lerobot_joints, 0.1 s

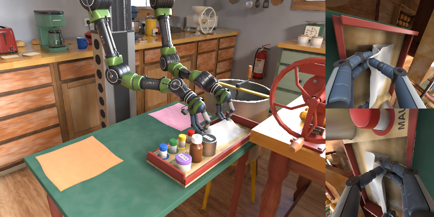R joints -18 11 84 -38 -31 -139, 684 -89 50, 50 -2 -87, -87 3 -50, 0, tips 0 0 140, 12 12 145, -12 11 145. L joints -16 12 82 -36 -30 -142, 699 98 52, 50 2 -87, 86 2 50, 0, tips 0 -14 136, 12 -25 146, -12 -24 146. Torso joints 601. Base. Camera 1218 -894 582, -64 65 -41, 70 71 2
{"right_j1.pos": -17.7, "right_j2.pos": 10.7, "right_j3.pos": 83.5, "right_j4.pos": -37.9, "right_j5.pos": -31.0, "right_j6.pos": -139.2, "right_grip.pos": 0, "right_thumb_x.pos": 0.0, "right_thumb_y.pos": -0.4, "right_thumb_z.pos": 140.4, "right_index_x.pos": 11.5, "right_index_y.pos": 11.8, "right_index_z.pos": 144.6, "right_middle_x.pos": -11.5, "right_middle_y.pos": 11.3, "right_middle_z.pos": 144.9, "left_j1.pos": -16.2, "left_j2.pos": 12.5, "left_j3.pos": 81.5, "left_j4.pos": -36.0, "left_j5.pos": -29.6, "left_j6.pos": -141.7, "left_grip.pos": 0, "left_thumb_x.pos": 0.0, "left_thumb_y.pos": -14.1, "left_thumb_z.pos": 135.6, "left_index_x.pos": 11.5, "left_index_y.pos": -24.5, "left_index_z.pos": 145.5, "left_middle_x.pos": -11.5, "left_middle_y.pos": -23.6, "left_middle_z.pos": 145.8, "t1.pos": 601.0, "forward.pos": 0.0, "left.pos": 0.0, "turn_left.pos": 0.0}

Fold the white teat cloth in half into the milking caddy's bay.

{"right_j1.pos": -17.7, "right_j2.pos": 10.7, "right_j3.pos": 83.5, "right_j4.pos": -38.0, "right_j5.pos": -31.0, "right_j6.pos": -139.2, "right_grip.pos": 16, "right_thumb_x.pos": 0.0, "right_thumb_y.pos": -21.1, "right_thumb_z.pos": 144.9, "right_index_x.pos": 11.5, "right_index_y.pos": 20.8, "right_index_z.pos": 146.1, "right_middle_x.pos": -11.5, "right_middle_y.pos": 21.2, "right_middle_z.pos": 146.4, "left_j1.pos": -16.2, "left_j2.pos": 12.5, "left_j3.pos": 81.5, "left_j4.pos": -36.0, "left_j5.pos": -29.6, "left_j6.pos": -141.7, "left_grip.pos": 17, "left_thumb_x.pos": 0.0, "left_thumb_y.pos": 20.3, "left_thumb_z.pos": 145.1, "left_index_x.pos": 11.5, "left_index_y.pos": -22.3, "left_index_z.pos": 146.0, "left_middle_x.pos": -11.5, "left_middle_y.pos": -21.8, "left_middle_z.pos": 146.2, "t1.pos": 601.0, "forward.pos": 0.0, "left.pos": -0.1, "turn_left.pos": 0.0}
